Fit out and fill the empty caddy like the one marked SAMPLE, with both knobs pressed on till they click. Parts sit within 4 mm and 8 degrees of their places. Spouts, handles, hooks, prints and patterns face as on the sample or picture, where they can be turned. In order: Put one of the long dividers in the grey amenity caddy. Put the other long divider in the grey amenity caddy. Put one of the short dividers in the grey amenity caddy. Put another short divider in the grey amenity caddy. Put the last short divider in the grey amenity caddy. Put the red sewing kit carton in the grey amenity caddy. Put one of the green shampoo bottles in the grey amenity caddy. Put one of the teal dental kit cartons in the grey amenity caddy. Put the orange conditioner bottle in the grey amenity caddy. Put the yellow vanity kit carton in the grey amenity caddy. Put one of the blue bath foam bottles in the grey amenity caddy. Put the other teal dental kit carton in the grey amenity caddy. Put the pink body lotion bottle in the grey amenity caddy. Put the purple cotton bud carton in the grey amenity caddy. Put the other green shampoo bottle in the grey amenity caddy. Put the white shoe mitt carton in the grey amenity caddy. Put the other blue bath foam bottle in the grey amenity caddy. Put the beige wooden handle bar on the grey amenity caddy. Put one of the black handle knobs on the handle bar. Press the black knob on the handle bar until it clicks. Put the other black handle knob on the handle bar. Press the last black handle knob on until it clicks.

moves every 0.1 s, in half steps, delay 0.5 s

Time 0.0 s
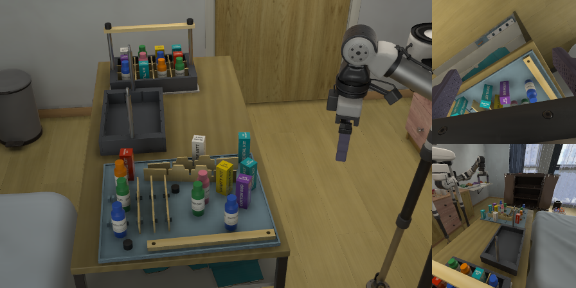C535 R572670492500600500476500403110e652652480

hold
B503498503
B511493510
B522486521
B533478531
B542472540
B549469546
B554467551
B556465553
B556465554
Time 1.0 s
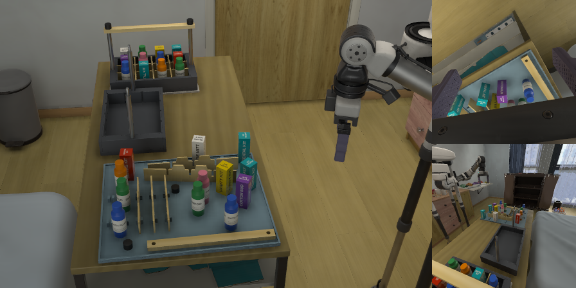C535 R570670492500600500480500402110e650652482

B553467551
B548470546
B541474539
B532479530
B521486520
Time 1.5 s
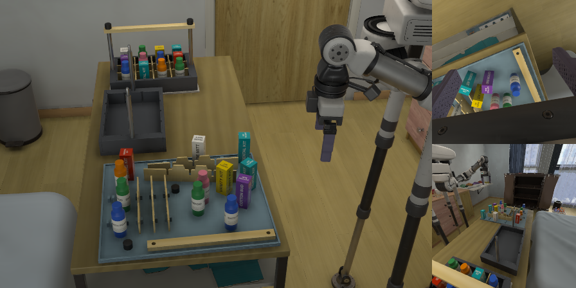C535 R560670492500600500497500400110e642652496

B509494510
hold
hold
hold
hold
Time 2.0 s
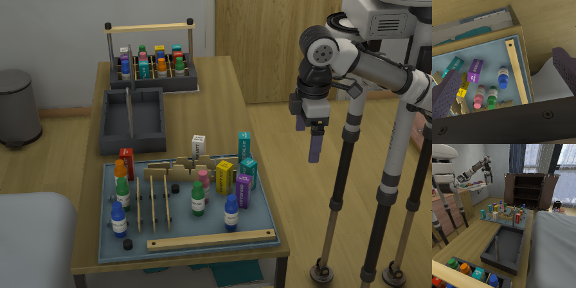C535 R552670491500600500511500401110e631652507

hold
hold
R491504509500500500460e502484504
R480510518500502500460e503466508
R463518534500504500460e497446510
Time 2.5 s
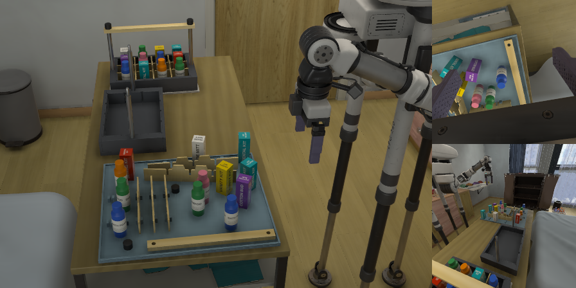C535 R552670491500600500512500401110e631652508

R446528547500504500500e485440507
R429536561500504500460e466446499
R422540568500506500460e449468487
R420542572500506502460e436490478
R420542572500506502460e427500475
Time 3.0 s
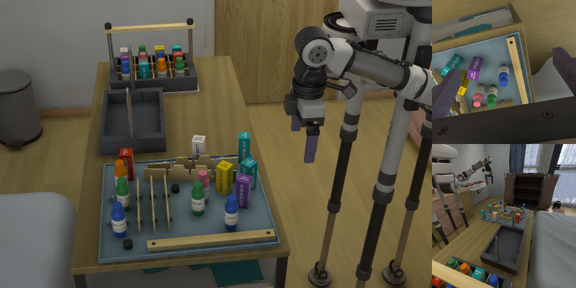C535 R549671493500600500512500401110e631648509

R420544572500506500473e419500476
R418544570500506500500e414500478
R420546570500506502500e408510481
R422548570e404528481
R422552568502504502500
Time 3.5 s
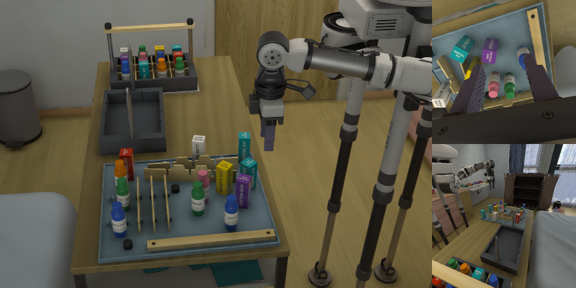C535 R530681509500600500507500400040e621638507

R424556566502506500500
R429564561500506500500
R439572556e418526502
R458578540500504502500e444530501
R474574523
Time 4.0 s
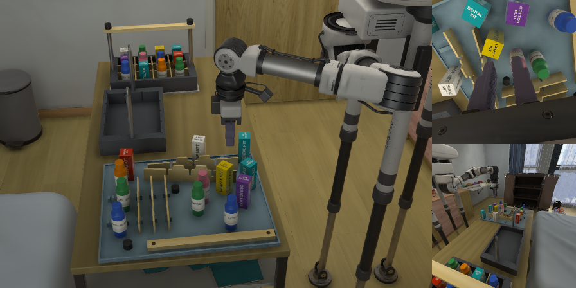C535 R509693527500600500502500400020e598640501

R489562509
R496544502
R500524500
R500508500
hold
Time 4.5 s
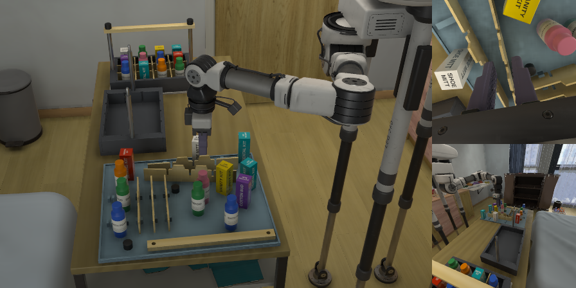C535 R494712540501600500498500400020e575647500

hold
R500510498
R502520498
R502530500
R500532500e496508500
R500528500e496508500
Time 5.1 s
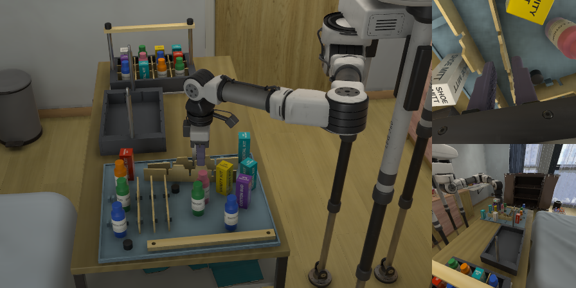C535 R493720541500600500498500400020e572653500

R500520500
R500512500
R500504500
hold
R500500500500500500480
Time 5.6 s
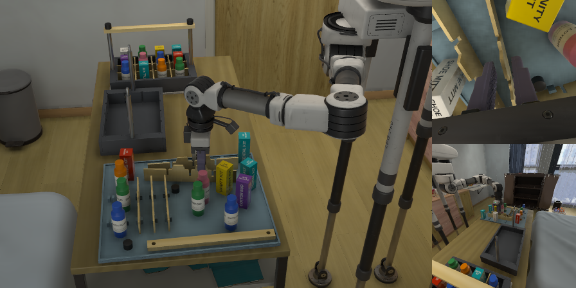C535 R493725541500600500498500400020e572655500

R500500500
hold
hold
R500496500
R500480500
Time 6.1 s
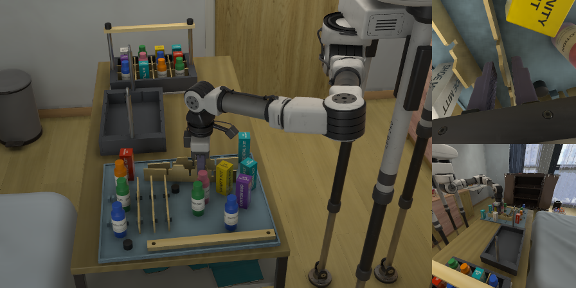C535 R493728541500600500498500400020e572657500

R498458502
R491436509500506500500
R479424516500516500500e481458510
R460428528500526500500
R441440538500534500500
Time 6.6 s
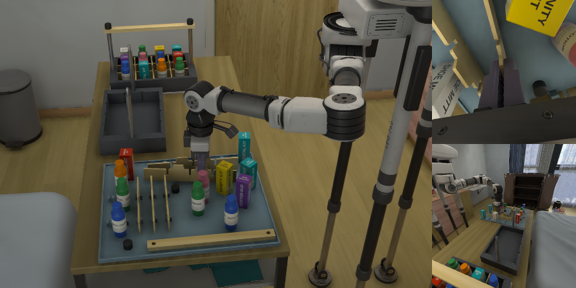C535 R493727541500600500498500400003e572657500

R426454541500540500500
R415462540500540500500
R407468539500540500500e408490545
R403470539500540500500e408492551
R399472540500540502500e411494557
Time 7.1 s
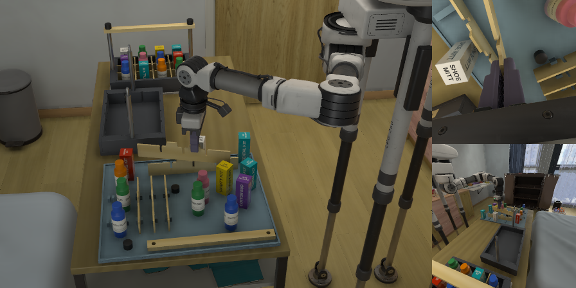C535 R487711545500600500485500401003e568649502

R399474540500540502500e414498563
R401476540498540502500e418498568
R405478541498538502500e421500574
R412480547500538502500e425500577
R421486552500540502500e433500579
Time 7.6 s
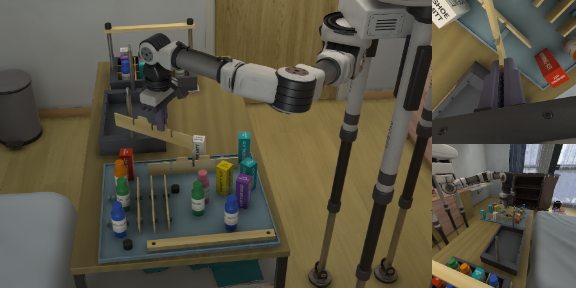C535 R464701555501600500450501413003e545647512

R436494562500540502500e441504576
R451504573500540502500e451508571
R470514585500540502500e462510560
R485526594498540502500e467514553
R498536601500538500500e474518547
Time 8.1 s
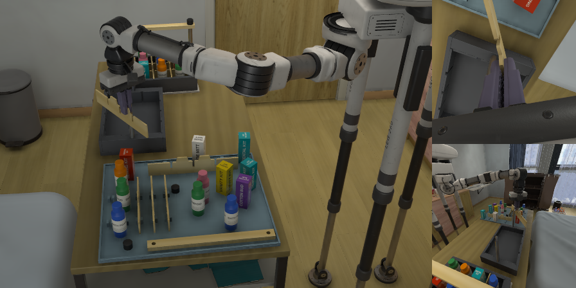C535 R439695566501600500423501436003e523647530

R506544600500536500500e478520542
R508550584500530500500
R508554562500522500500
R505552534502512500500
R503544512
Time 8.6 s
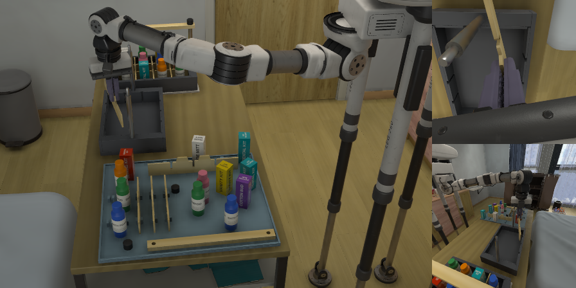C535 R430698587500600499405500468003e511649547

R500524502
hold
hold
hold
R500504498500502502500
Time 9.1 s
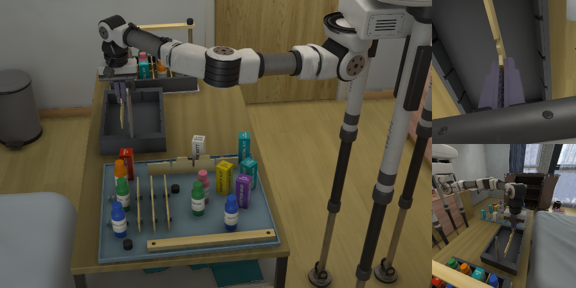C535 R431712604501600500401501488003e506655555

R500508498
R500514498
R500516500
R500524500
R500532500e498510500
R500538500e496510502
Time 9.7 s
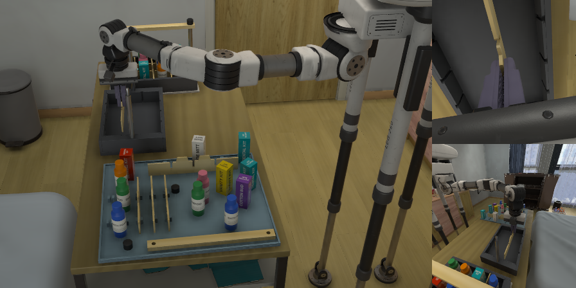C535 R431714604500600500401500488003e506657554

R500536500
R500532500
R500524500
R500514500
hold
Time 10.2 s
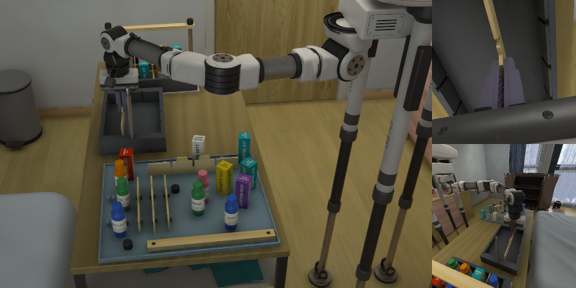C535 R431719604500600500401500488003e506660554

hold
R500502500498500500511
hold
hold
hold
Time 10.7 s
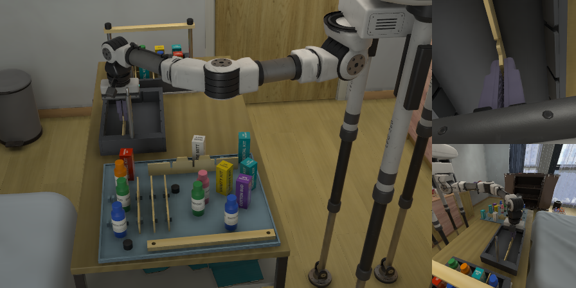C535 R431726604500600500401500488003e506663554

hold
hold
R500488500
R500468500
R504448498500498500500
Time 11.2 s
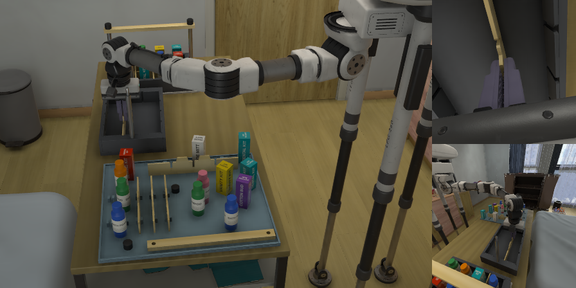C535 R431726604500600500401500488009e506663554

R509432491500492500500
R518430482500482500506e516458474
R532436473500474500500
R541450466500466500500
R543458462502464500500
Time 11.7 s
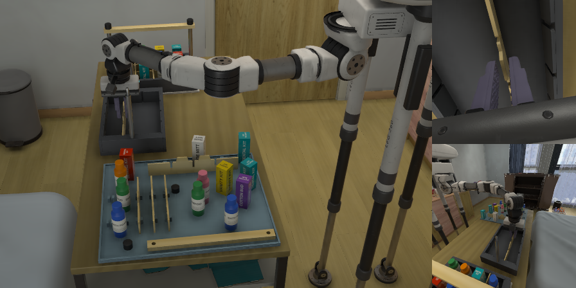C535 R431722604499600499401499488014e506662554

R545468462502462500500
R543472462500462500500
R542478460500462498500e534478455
R542484458500464498500e534482457
R542492456500464498500e540482454
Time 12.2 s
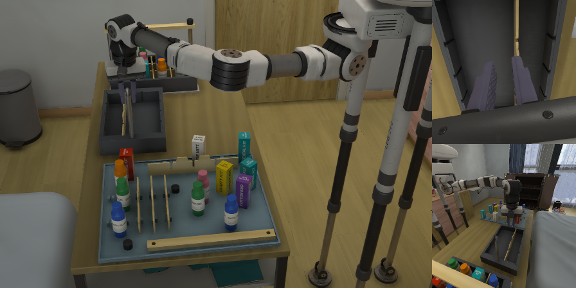C535 R438707598499600499405499468020e510653546

R542496458500464500500e538490456
R540500456500462500500e540496456
R538504454500462500500e538498460
R536506452500462498500e541496462
R536506452500464498500e541494464
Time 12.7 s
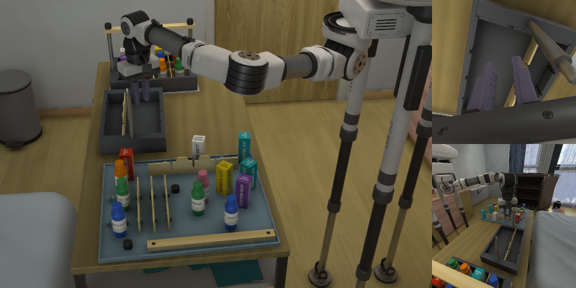C535 R450701587499600499421499438020e520648533

R536508452500464500500e543496464
R536510452500462500500e545500464
R536512452500462500500e543500468
R536514452502462500500e549496467
R536514452502464500500e549496469
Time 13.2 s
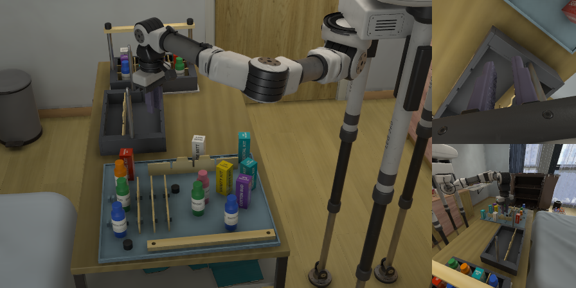C535 R460701576499600499447499415020e530646522

R536516452500464498500e545504472
R534520453500464498500e544508474
R534528453500464500500e548510473
R530536459500468500500e540512478
R523548470500476500500e529518483
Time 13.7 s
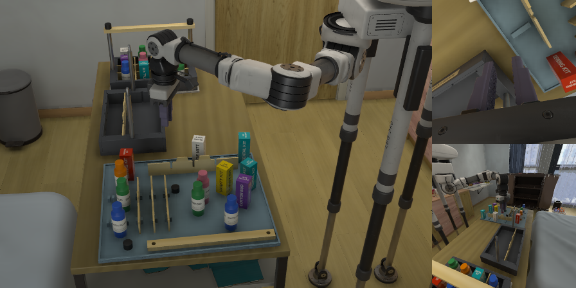C535 R470704563499600499478499402020e542646513

R512550481500486500500e513520491
R507546491
R502532498500498500500
hold
hold
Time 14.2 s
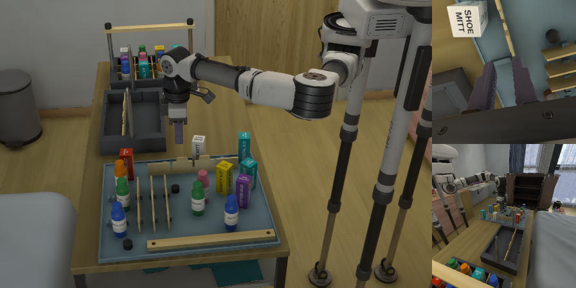C535 R478711552500600499509499400020e555648506

hold
hold
R500510500
R500520500
R500530500
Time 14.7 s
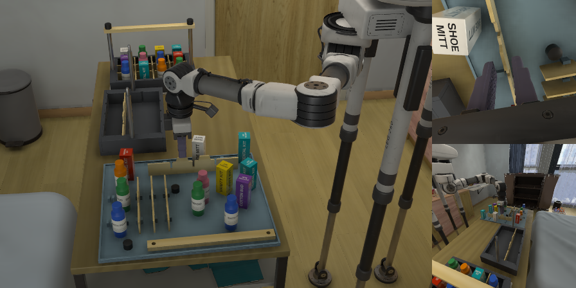C535 R480720550500600499513499401020e556652505

R498532500
R498528502
R500520500
hold
hold
R500500500
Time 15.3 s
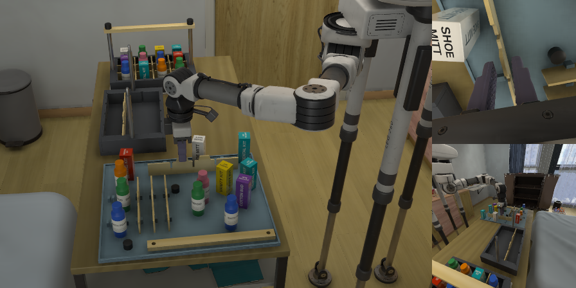C535 R480724550500600499513499401020e556654505

R500500500500500500480
hold
hold
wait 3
R500490500
R500470500e502476502
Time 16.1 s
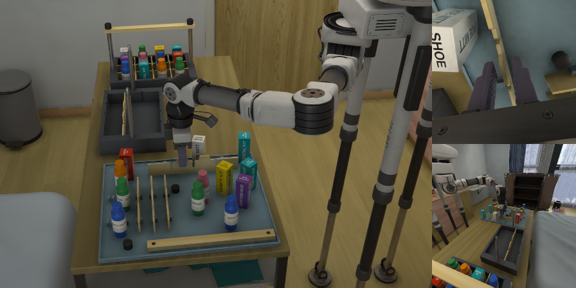C535 R479728550500600499513499401020e556657505

R498444502500504500500
R494424505500510500500
R489418511500518498500
R484426520500528498500e481470514
R481440530500536500500e472474519
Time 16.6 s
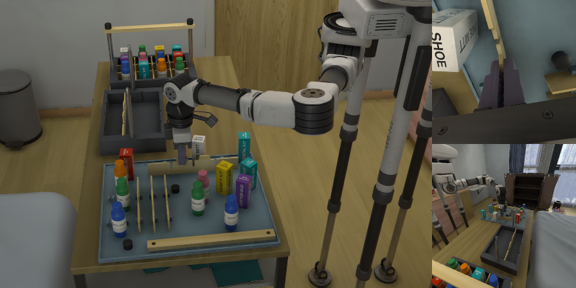C535 R479727550500600499513499401003e556656505

R477454536500540500500e470480519
R478466542500540500500e464488522
R478476548500540500500e460494524
R477484554500540500500e456498526
R476490563500540500500e451502531
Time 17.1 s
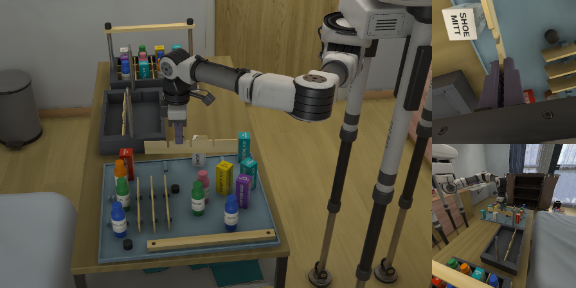C535 R477710553500600499501499400003e554648507

R472496567502538500500e449506533
R470500569500538500500e447506537
R468500569500540500500e448502541
R469500571500540502500
R467502572500540502500
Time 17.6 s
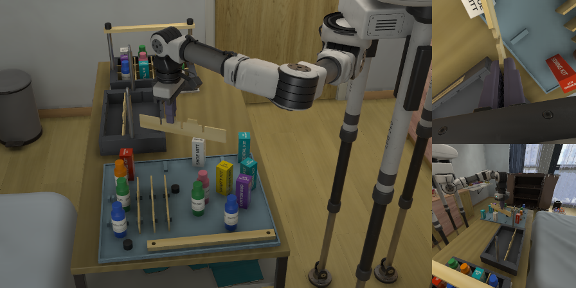C535 R471701564500600499465499406003e544645512

R465504574500538500500
R463506574500538500500e447508557
R463508574500540500500e451506559
R465508574500540500500e454510561
R465510574500540500500e458510562
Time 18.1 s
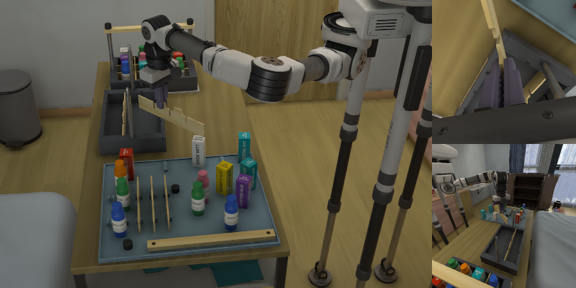C535 R463700582500600499435500424003e530646522

R465512574500540502500e460510564
R465516574500538502500e462510568
R466522568500536500500
R471534557500530500500
R480540540502522502500
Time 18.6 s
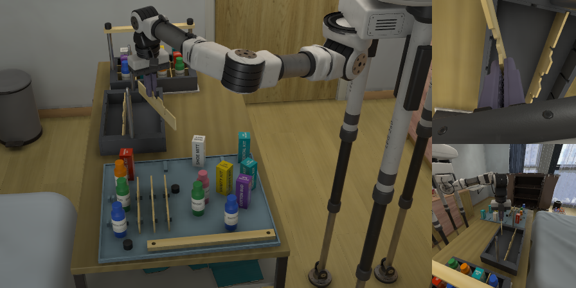C535 R454702601500600499412500452003e517649537

R490542519
R496532504
R500516500500500500500
hold
hold
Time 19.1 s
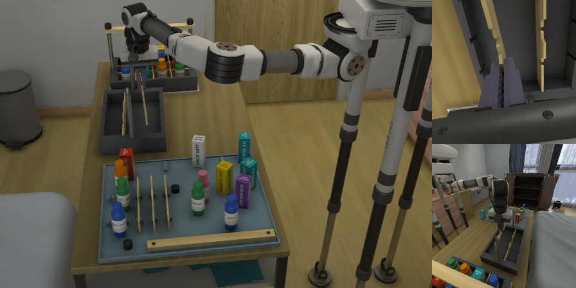C535 R444707618501600499401500483003e507653554

hold
R500502500
R500508500
R500514500
R500516500
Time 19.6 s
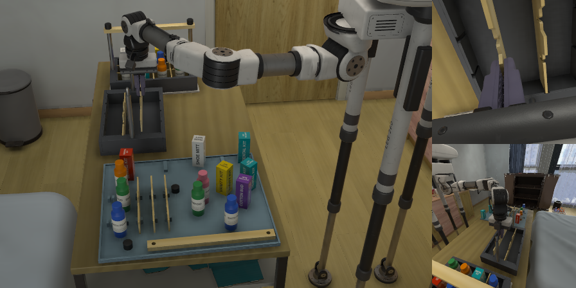C535 R443714621500600500401500488003e506657556

R500522500e498502502
R500530500
R500534500
R500536500
R500530500
R500524500
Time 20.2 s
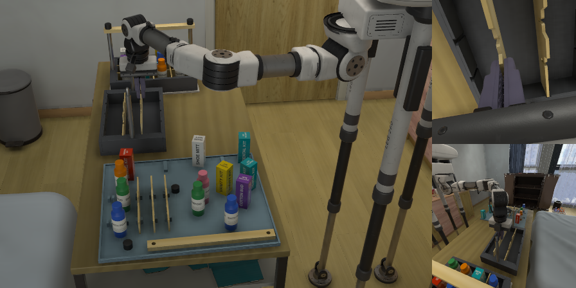C535 R443717621500600500401500488003e506658556

R500512500
hold
hold
R500502500500500498511
hold
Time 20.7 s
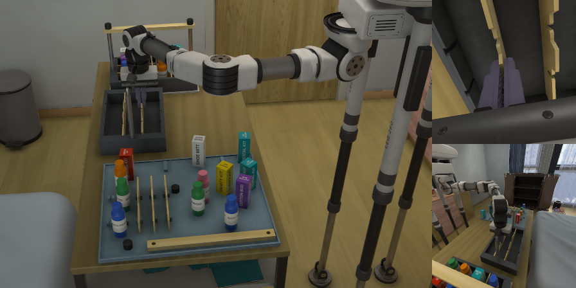C535 R443725621500600500401500488003e505661556

hold
hold
hold
hold
R500488500
R500468500
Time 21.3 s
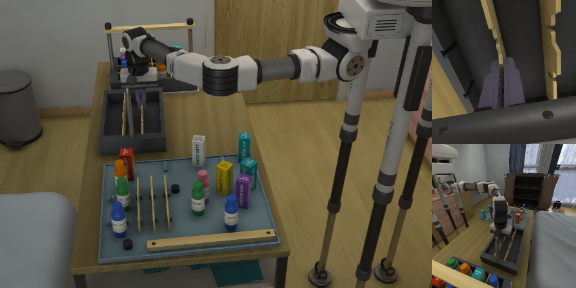C535 R443726621500600500401500488006e505662556

R501444492
R504428480e509456485
R510426457500500502506
R519432430
R525446407
R526458397e545476423
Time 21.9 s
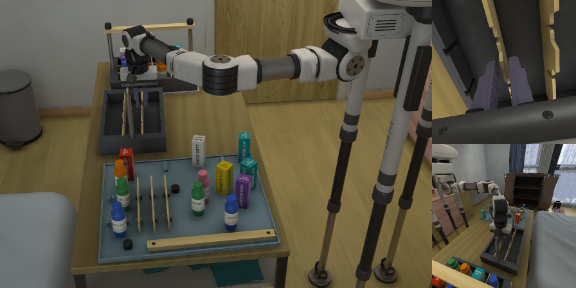C535 R443724621501600500401501488014e505661556

R526466395e549478425
R526472393e551484429
R528482391e556492430
R528488389e558496434
R528490389498498498500e560500438
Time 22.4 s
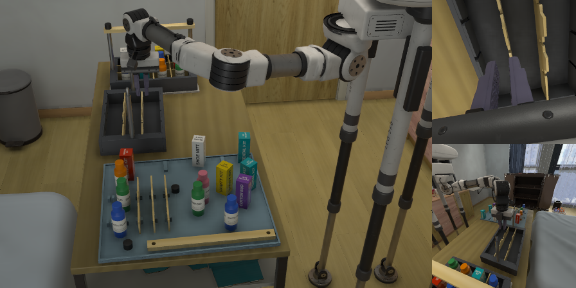C535 R447706607499600500401499488020e512652545

R526496389e561500444
R526500389e561504448
R525504387500500500500e563506450
R528506389e564508454
R526510389e560508460
